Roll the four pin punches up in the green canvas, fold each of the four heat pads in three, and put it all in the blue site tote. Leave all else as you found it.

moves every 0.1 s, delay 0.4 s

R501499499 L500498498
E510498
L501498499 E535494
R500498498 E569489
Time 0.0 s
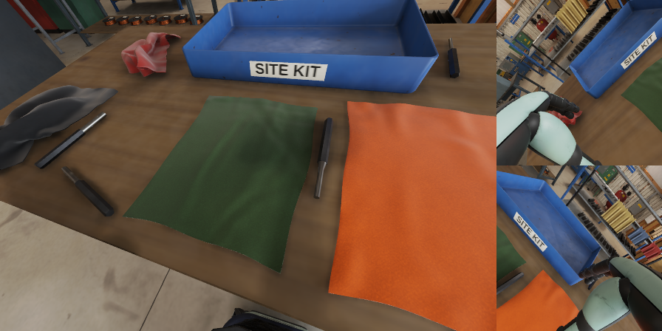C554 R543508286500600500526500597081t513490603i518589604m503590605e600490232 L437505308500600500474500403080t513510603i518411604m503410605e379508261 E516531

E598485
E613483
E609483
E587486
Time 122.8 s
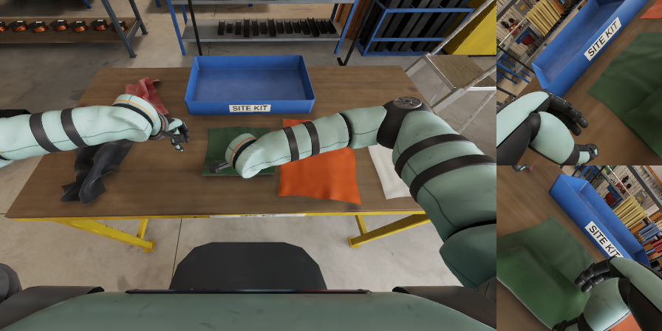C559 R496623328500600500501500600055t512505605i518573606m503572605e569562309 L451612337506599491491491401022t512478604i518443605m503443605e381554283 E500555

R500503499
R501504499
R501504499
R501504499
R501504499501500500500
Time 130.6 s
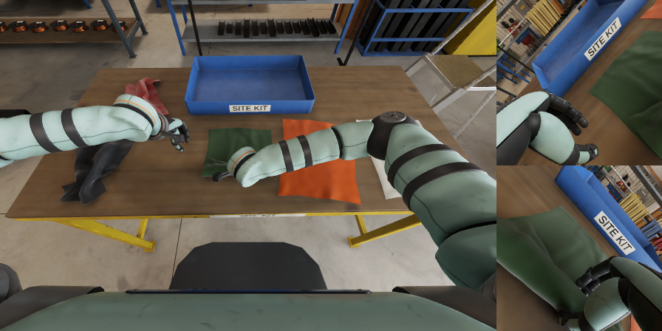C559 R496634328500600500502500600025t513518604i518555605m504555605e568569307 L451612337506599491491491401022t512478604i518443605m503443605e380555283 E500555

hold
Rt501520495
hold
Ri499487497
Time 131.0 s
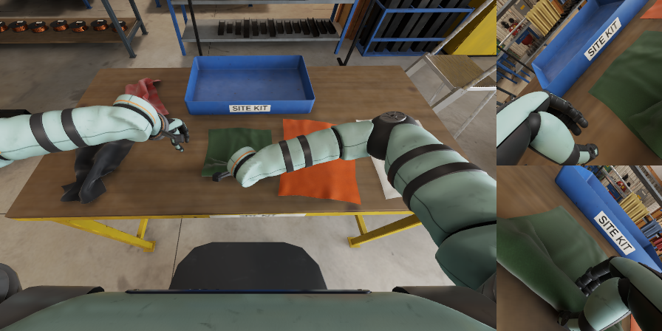C559 R496634328500600500502500600025t513518604i518555605m503555605e568569307 L451612337506599491491491401022t512478604i518443605m503443605e380555283 E500555

hold
hold
Ri500487496m500491498
Rt501521494
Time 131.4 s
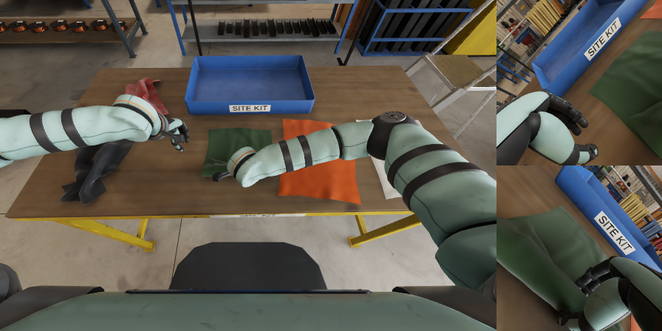C559 R496634328500600500502500600025t513518604i518555605m503555605e568569307 L451612337506599491491491401022t512478604i518443605m503443605e381555283 E500555

R501500498m501491497
hold
Ri499487496
hold
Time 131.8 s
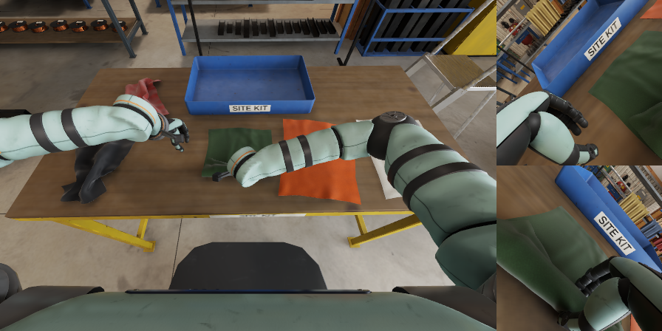C559 R496634328500600500502500600024t513517604i517554605m503555605e568569307 L451612337506599491491491401022t512478604i518443605m503443605e381555283 E500555

hold
hold
R501500499
hold
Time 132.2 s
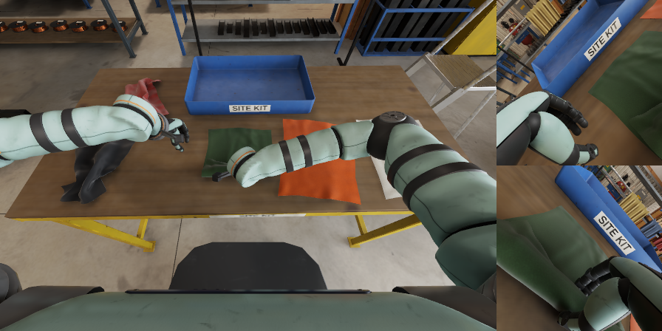C559 R496634328500600500502500600024t513518604i518554605m504554605e568569307 L451612337506599491491491401022t512478604i518443605m503443605e380554283 E500555

hold
hold
hold
hold
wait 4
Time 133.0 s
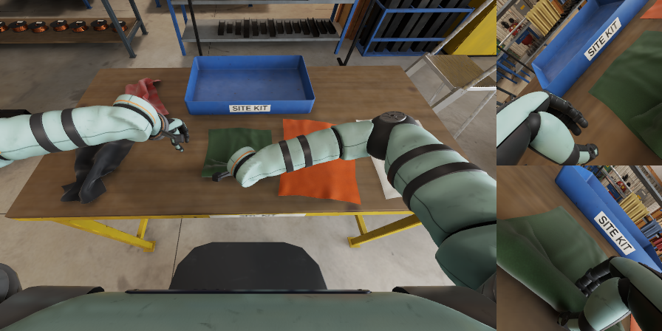C559 R496634328500600500502500600024t513517604i517554605m504554605e568569307 L451612337506599491491491401022t512478604i518443605m503443605e380555283 E500555

hold
hold
hold
R501499499t501520495i500488496m500492497
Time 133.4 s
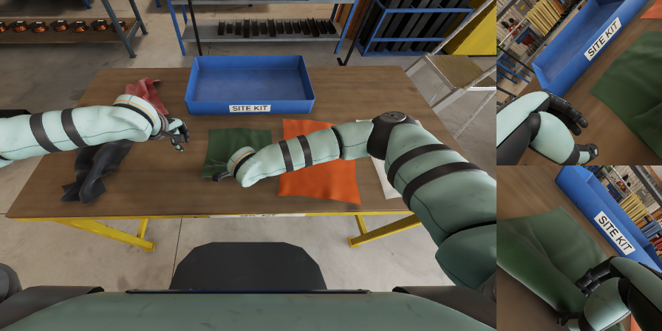C559 R496634328500600500502500600024t513517604i517554605m504554605e568569307 L451612337506599491491491401022t512478604i518443605m503443605e380555283 E500555

R501498499t500512498i500497499m500500499
Rt500498500i500509500m500510500
Rt499491500i500516500m500514500
Rt500489500i500516500m500515500
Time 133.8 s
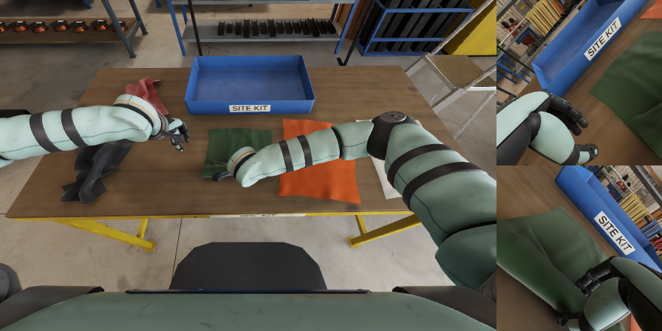C559 R496634328500600500502500600024t513517604i517554605m504554605e568569307 L451612337506599491491491401022t512478604i518443605m503443605e380555283 E500555

Rt500489500
Rt500493500i500504500m500504500
hold
hold
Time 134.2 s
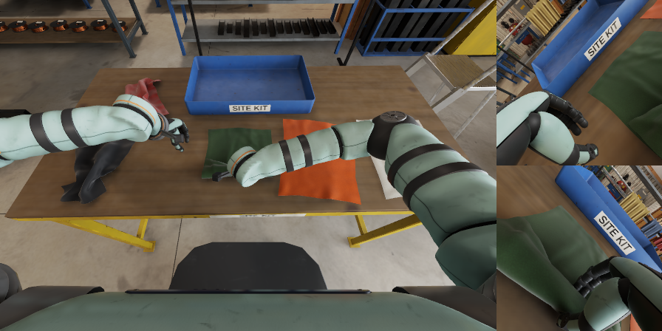C559 R496634328500600500502500600038t513514605i517564606m504564605e568569307 L451612337506599491491491401022t512478604i518443605m503443605e380554283 E500555

Rt500502500
Rt500511500i500495500m500497500
Rt501520498i500489499m500494499
Rt502529495i500482498m500490498
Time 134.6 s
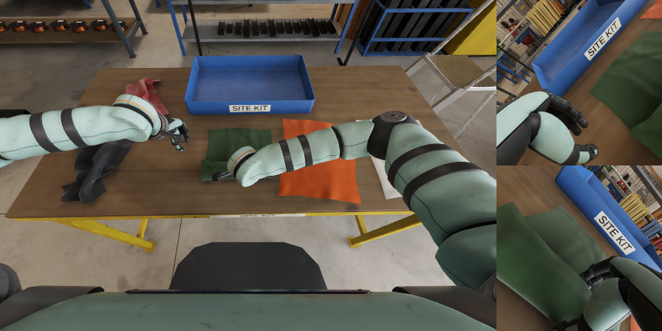C559 R496634328500600500502500600054t513504605i517571606m504571605e568569307 L451612337506599491491491401022t512478604i518443605m503443605e380554283 E500555

Rt502527495
Rt501518497m500491499
R501496499t500506499m500494500 L501499500t500502500i500498500m500497500
R501488499t500502500i500494499m500495500 L503499503
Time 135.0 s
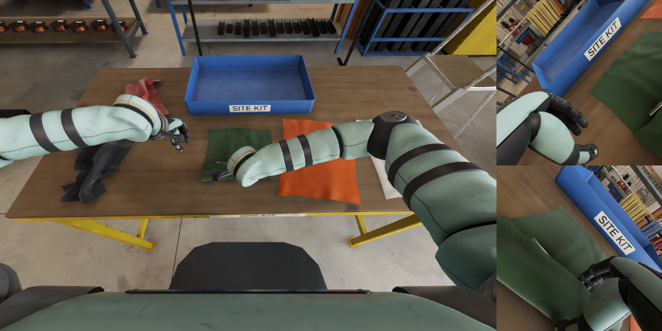C559 R496634328500600500502500600044t513511604i517568605m504568605e568569307 L451612337506599491491491401022t512478604i518443605m503443605e380554283 E500555

R501479499t500501500i500496499m500496500 L505499507
R501474498i500499500 L507500511
R502473500t500498501i500501501 L508501513
R505480506t500497501 L510502514501500500500
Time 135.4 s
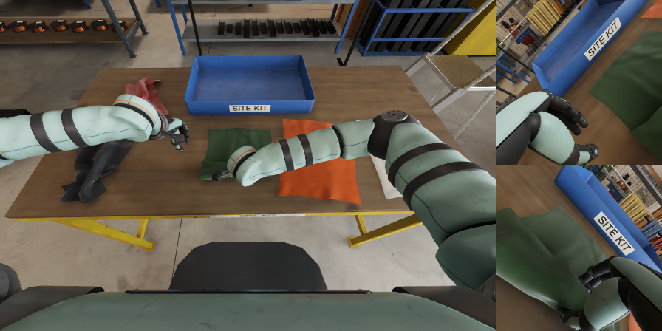C559 R496633328500600500502500600024t513524603i518560605m504561604e568569307 L451612337506599491492491401024t512479604i518442605m503442605e381555283 E500555

R508487513500499501500t500492501i500505501m500504501 L511502515503500500500
R513491522t500488501i500510500m500510501 L511503514504500499500e511506510
R513493520500499501500t500486501i500513500m500512501 L510503510503500499500
R507496509t500490500
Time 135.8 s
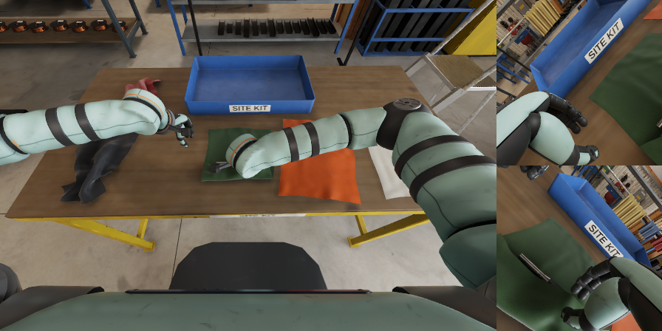C559 R496623329500600500502500600021t513524603i518557605m504558604e569563309 L454613342506599491491491401026t512480604i518441605m503440605e384556286 E500555

Ri500505500 L501498500
hold
hold
Rt500504500i500498500m500498500
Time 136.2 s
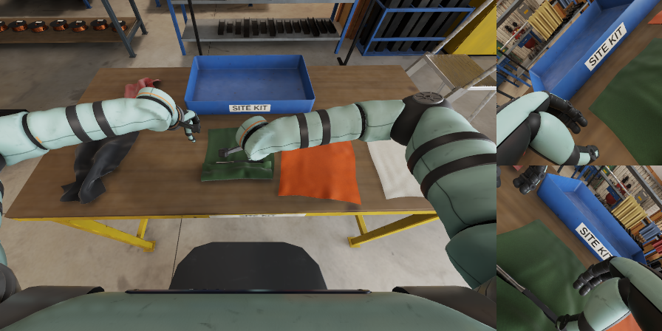C559 R501619336498600500500500600044t513511605i518568605m504568605e574560308 L458614348507600494491495401027t512480604i518441605m503440605e388559290 E500555

Rt500506500i500492500m500492500
Rt500511500i500489500m500489500
R501498499t500507500i500496500m500498500
Rt500499500i500499500m500499500
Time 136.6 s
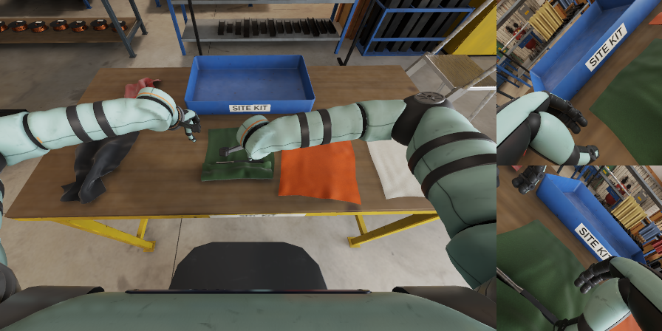C559 R501619337498600500500500600049t513508604i518571605m504570605e575560309 L458614348507600495491495400027t512480604i518441605m503440605e388559290 E500555

Rt500502500i500497500m500497500
Rt500506499i500494499m500495499
Rt500501500i500499500m500498500
Rt500501500i500499500m500499500
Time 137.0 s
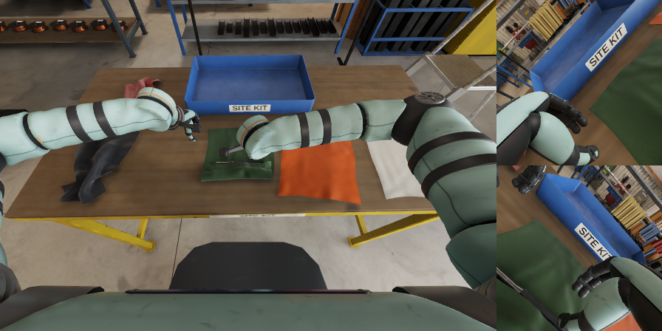C559 R501619337498600500500500600033t513517604i518562605m504563606e575560308 L458614348507600495491495400027t512480604i518441605m503440605e388559290 E500555

Rt501511498i500493499m500495499
Rt500499500i500500501m500499500
Rt500500501i500501500
hold
Ri500501500
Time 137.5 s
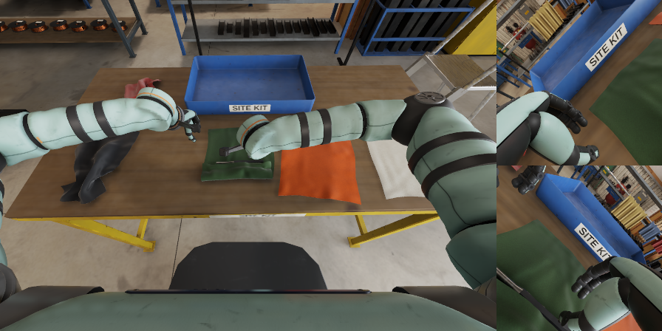C559 R501619337498600500500500600029t513518604i518560605m504560605e575560308 L458614348507600495491495400027t512480604i518441605m503440605e388559290 E500555

hold
R501499500
R503499505500499501500 L503499502
R506499511500498501500 L506500505501500500500
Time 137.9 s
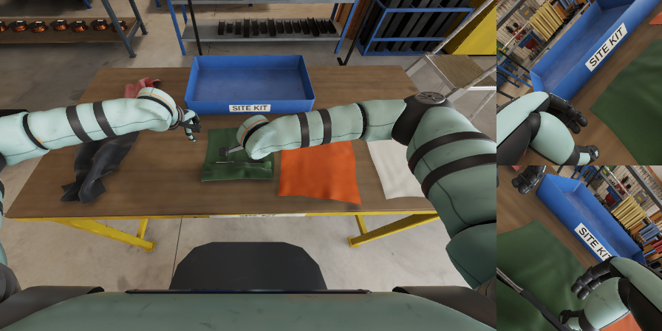C559 R501619337498600500500500600026t513520605i518559605m504559605e575560308 L458614348507600495491495400027t512480604i518441605m503440605e388559290 E500555

R509499519500497502500 L509502509502500500500
R512499525500496502500 L511504512502500500500
R512500525500496502500 L511506514502500500500
R512501525501497502500 L510507514502500500500
R511502523501498502500 L509508514502500500500
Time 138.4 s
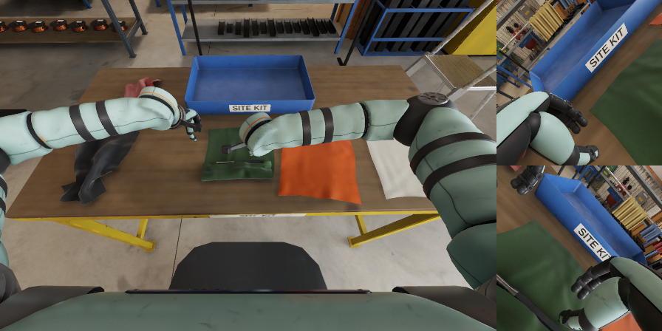C559 R502619339498600500499500600026t513520605i518559605m504559605e577560308 L459615350507600495491496400027t512480604i518441605m503440605e389559291 E500555

R510503522500498502500 L509509514
R509503522 L510510513
R508504521 L510511514501500500500
R508510520 L509512515
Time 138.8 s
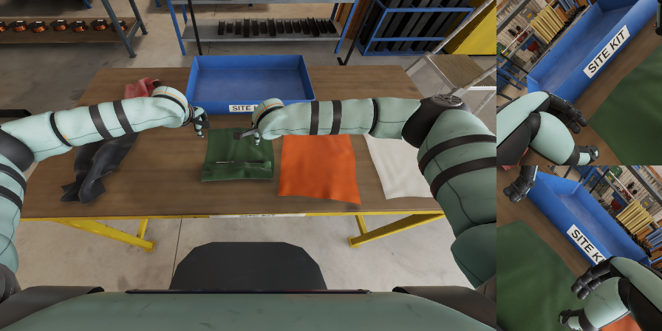C559 R507620351495600499493500600026t513520605i518559605m504559605e581560307 L463618356507600497491498400027t512480604i518441605m503440605e394563294 E500555

R508515519 L509514515
R505517513e493508500 L506515511
R502516505e493508500 L503514504
R501513501e495508499 L501512500
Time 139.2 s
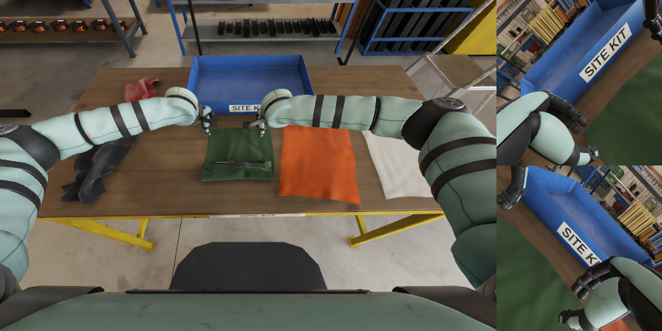C559 R510622361493600499491501600026t513520605i518559605m504559605e581561306 L467623363507600498491499400027t512480604i518441605m503440605e401567298 E500555

R500510499 L500509499501500500500
R500505498 L500505499
hold
hold
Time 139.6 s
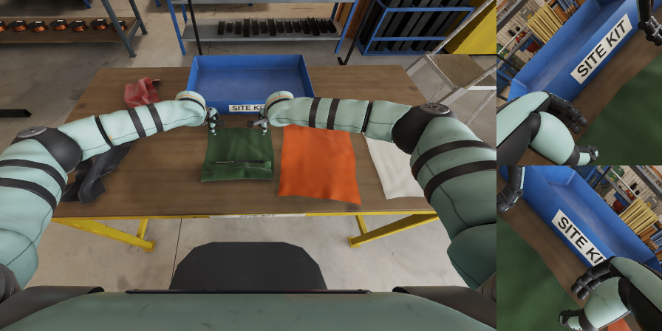C559 R513630367493600499491501600026t513520605i518559605m504559605e579564306 L470630368507600498491499400027t512480604i518441605m503440605e407571299 E500555

hold
R500499499 L500499498
R500500499 L500500498
R500501499
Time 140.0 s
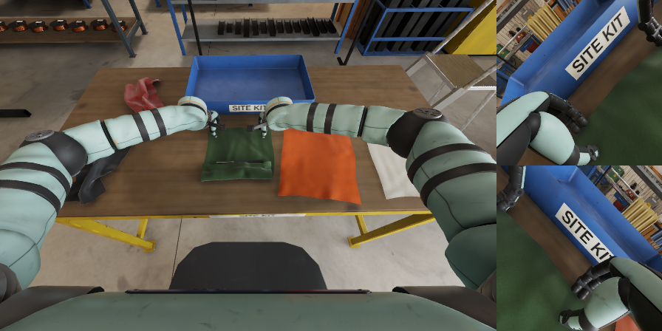C559 R513633367493600499491500600026t513520605i518559605m504559605e578566306 L470633368507600499491500400027t512480604i518441605m503440605e408573299 E500555

R500501498 L500499499
L501500499
hold
R500501499 L500500499m500500501
Rm499501501
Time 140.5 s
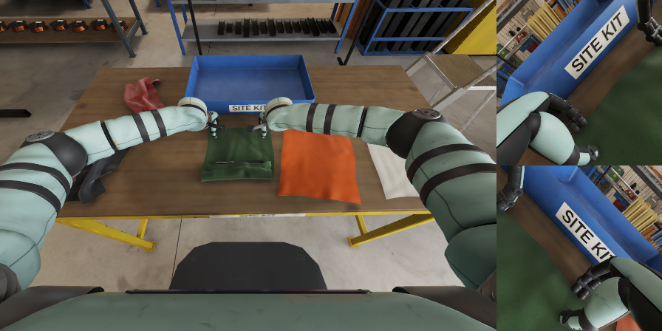C559 R513634368493600499492500600026t513520605i518559605m504558605e578566306 L470634368507600499491500400027t512480604i518441605m503440605e408573299 E500555

Rt500499499 L500501499
hold
Lm500500501
L500500499
hold
Rm500502501
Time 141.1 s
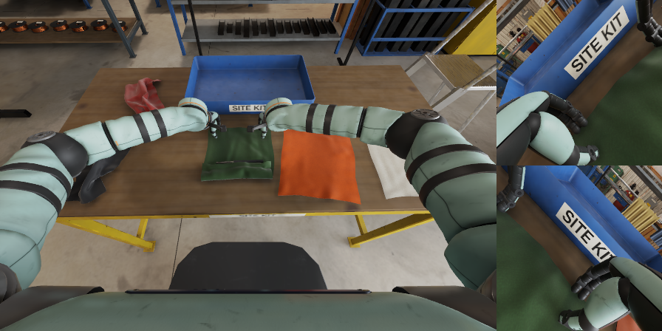C559 R513634368493600499491500600027t513520605i518559605m503559605e578567306 L470634368507600499491500400026t512480604i518441605m503441605e408573299 E500555

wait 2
Rt500503501i500495500m500497501 Lt501496500i500504500m500504500
Rt500504501i500494500m500496501 Lm500505500
Rt500504500m500496500 Li500504500
Rt500506500i500494500m500495500 Lt500497500i500504500m500504500
Rt500506500i500494500m500496501 Lt500497500i500504500m500504500
Ri500494500m500496501 L500500499i500504500
Rt500506500i500493500m500496501 Lt500497500i500504500m500504500
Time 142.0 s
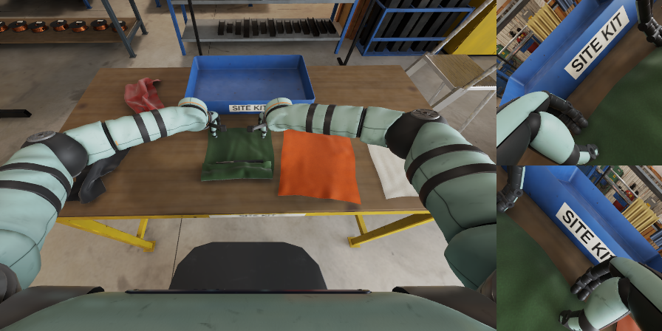C559 R513634368493600500491500600023t513521605i518556606m503557605e578567306 L470634368507600499491500400021t513478604i518444605m503444605e408573299 E500555

Rt500506499i500493499m500495500 L500501499t500497500i500504500m500503501
Rt500506499i500493499m500495500 Lt500497500i500505500m500503501
Rt500506499i500493498m500495500 Lt500496500i500505500m500503501
Rm500496501 Lt500496500i499505500m500504500
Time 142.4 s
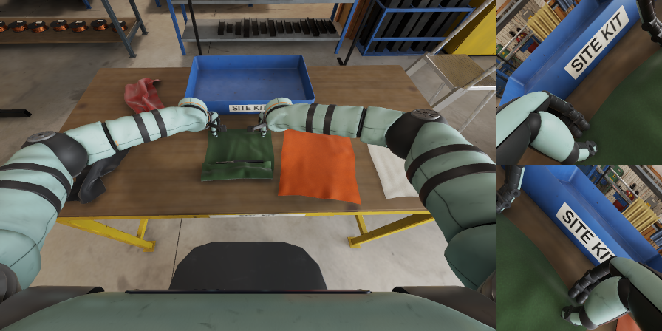C559 R513634368493600499491500600012t513526605i518550606m503551605e578567306 L470634368507600499491500400014t513475604i518448605m503448604e408573299 E500555

Rt499504500i500495499m500496501 Lt500495500i499506500m500500501
Rm500496501 L500501499t500495500i500506499m500499500
Rt499500500m500495500 Lt499494500i500506499
Rt500511496i499494497m500497498 L499501499t499493499i500505498
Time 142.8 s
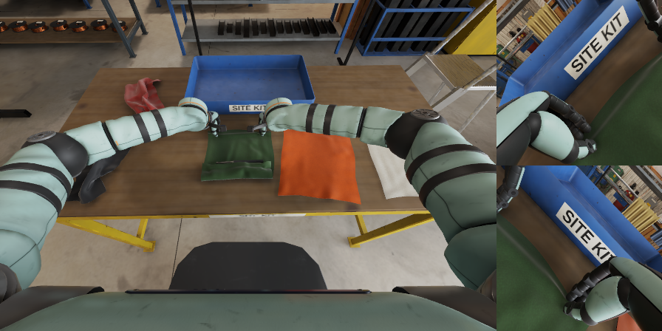C559 R513634368493600499491500600000t513531604i518543605m504545605e578567306 L470634368507600499491500400008t513473604i518452606m504452605e408573299 E500555

Rt502524490i497486494m500493496 Lt499494499i500502499
R501502499t504534483i497480490m501491494 Lt501487496i499505498m500504499
Rt504533483i496480489 Lt502477490i498512495m500508497
Rt504533483i496480489m502491495 Lt504468483i498518490m500511495
